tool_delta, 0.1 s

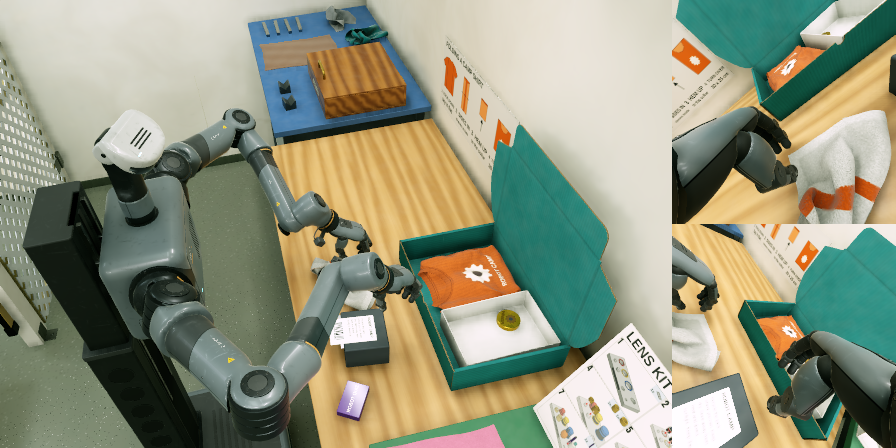R 71 1034 823, 0 100 0, 74 0 67, 45, tips 17 16 124, 26 77 125, 6 78 125, -15 78 121. L -22 1146 1071, -1 100 -1, -98 -1 -21, 27, tips 17 -26 123, 25 -68 124, 6 -71 124, -15 -72 121. Base. Camera 1214, -4 69 72, 100 6 0

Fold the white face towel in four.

R500500500500500500501t500499500i500500500m500500500r500500500 L500500500500500500507t499504501i500496500m500499501r500500500 B500500500
